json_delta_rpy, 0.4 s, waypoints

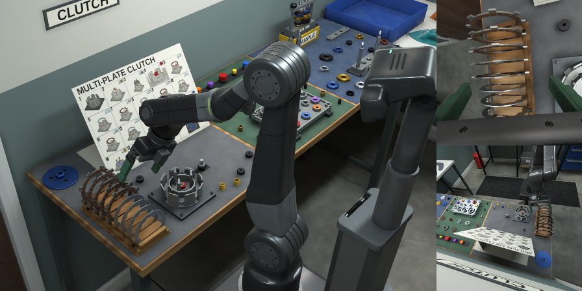R 467 76 1018, 31 33 -89, 1 -94 -34, 110. Base. Camera -395 713 1945, 53 -58 -62, -73 -69 2

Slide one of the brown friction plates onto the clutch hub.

{"arm": {"position": {"x": 3.9, "y": 24.1, "z": -12.8}, "rotation": {"roll": 2.4, "pitch": -1.8, "yaw": -0.3}}, "base": {"forward": 0.0, "left": -0.1, "turn_left": 0.0}}
